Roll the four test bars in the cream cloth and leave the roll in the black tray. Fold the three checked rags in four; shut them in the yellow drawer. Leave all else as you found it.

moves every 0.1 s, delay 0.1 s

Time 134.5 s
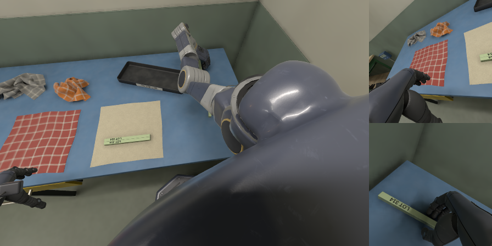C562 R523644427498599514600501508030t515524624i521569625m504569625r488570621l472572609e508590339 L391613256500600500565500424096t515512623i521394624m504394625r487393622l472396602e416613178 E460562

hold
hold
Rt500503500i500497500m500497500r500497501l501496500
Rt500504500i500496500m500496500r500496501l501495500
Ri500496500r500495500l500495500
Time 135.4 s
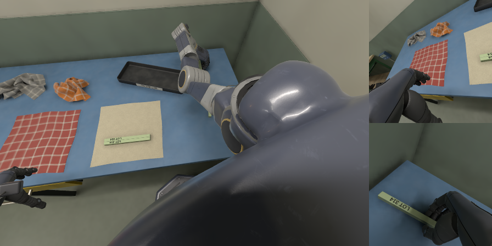C562 R523644427498599514600501508018t515530624i521563625m504563625r487562622l472564609e509590339 L391613256500600500565500424096t515512623i521394624m504394625r487393622l472396602e416613178 E460562

Rt500503500i500496500m500496501r500494500l500494500
Rt500503500i500495500m500496501r500494500l500494500
Rt500499500i500495500m500496500r500499499l500494500
Ri500497500m500495500
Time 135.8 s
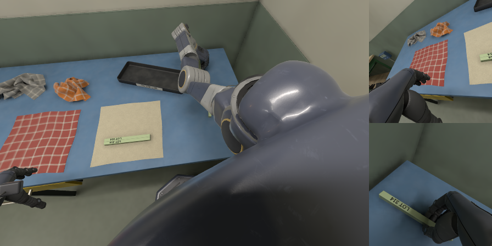C562 R523644427498599514600501508012t515531624i521558626m504558625r487556622l472556610e509590339 L391613256500600500565500424096t515512623i521394624m504394625r487393622l472396602e416613178 E460562

Ri500501500m500495500
Rt500503499i499498499m500501500
Rt501514497i499493498m500500499r500499500
Rt502524492i499488495m500497497r500498499
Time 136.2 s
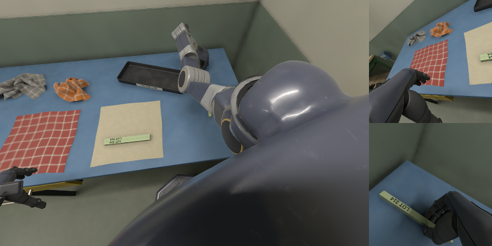C562 R523644427498599514600501508012t515530624i521557625m504555625r487557621l472553609e509590339 L391613256500600500565500424096t515512623i521394624m504394625r487393622l472396602e416613178 E460562

Rt503529489i499485494m500493497r501497499
Ri499484493
hold
Ri499483493m501492496
Rr500498499
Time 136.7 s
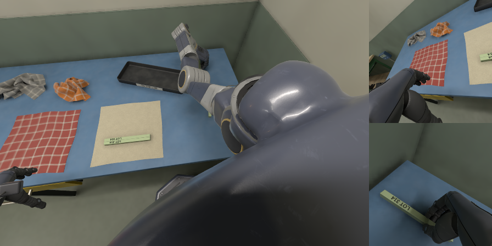C562 R523644427498599514600501508008t516533624i520556625m504556625r488555621l472553609e509591339 L391613256500600500565500424096t515512623i521394624m504394625r487393622l472396602e416613178 E460562

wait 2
R501497498
R501494498
R501492497
R501491496
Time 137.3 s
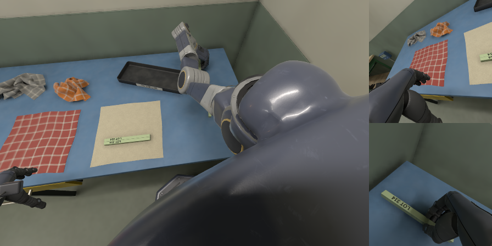C562 R523643426498599514600501508008t516533624i520557626m504556625r488555621l472553609e508591338 L391613256500600500565500424096t515512623i521394624m504394625r487393622l472396602e416613178 E460562

R501492496
R502493495
R506493490500501499500
R509493485t501526490r500499500
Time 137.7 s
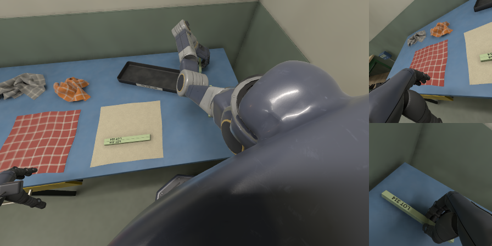C562 R524640425498599514600501508008t516533624i520557626m504556625r488555621l472553609e507593337 L391613256500600500565500424096t515512623i521394624m504394625r487393622l472396602e416613178 E460562

R513494477500501500500
R518494469
R520494464500501500500
R519495462e499526472
